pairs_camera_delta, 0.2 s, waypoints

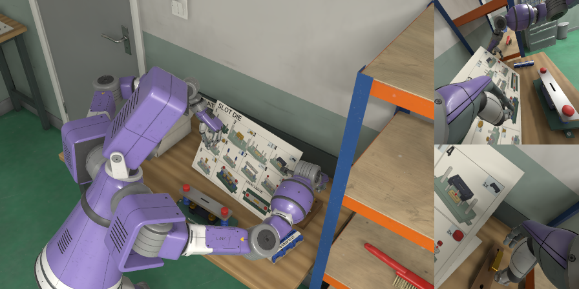R 331 175 1708, -1 75 67, 62 -52 59, 58, tips 15 10 125, 24 83 126, 6 84 125, -10 40 66. L -34 0 1782, -14 83 54, -93 -30 21, 0, tips 16 -44 122, 24 -53 126, 5 -50 124, -10 -42 57. Base. Camera 1398, -1 -74 -67

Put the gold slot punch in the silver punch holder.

R: position x=+5 y=-1 z=+6 rotation rx=+0.1 ry=+1.3 rz=+0.0 grip=+1 thumb thumb_x=+0 thumb_y=+0 thumb_z=+0 index index_x=+0 index_y=+0 index_z=+0 middle middle_x=+0 middle_y=-1 middle_z=+1 ring ring_x=+0 ring_y=+0 ring_z=+0 | L: position x=+0 y=+0 z=-1 rotation rx=+0.0 ry=-0.3 rz=+0.3 thumb thumb_x=-1 thumb_y=+1 thumb_z=+0 index index_x=+0 index_y=+1 index_z=+0 middle middle_x=+0 middle_y=-1 middle_z=+1 ring ring_x=+0 ring_y=+0 ring_z=+2 | base forward=+0 left=+0 turn_left=+0.0
